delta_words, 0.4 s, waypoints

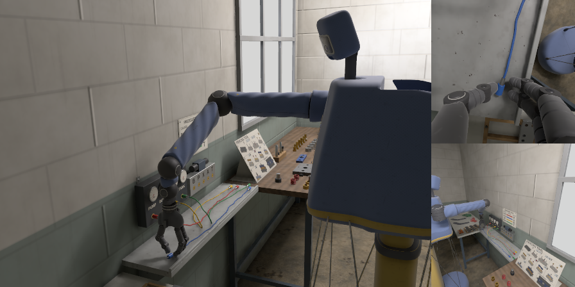R -209 807 1462, 0 100 0, 93 0 -36, 20, tips 0 -22 177, 15 21 178, -15 20 179. Base. Camera 841, -1 24 97, 100 4 0

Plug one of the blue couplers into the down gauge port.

R right 4 up 3 near 4 tipaway 0t500500500i500501500m500500500
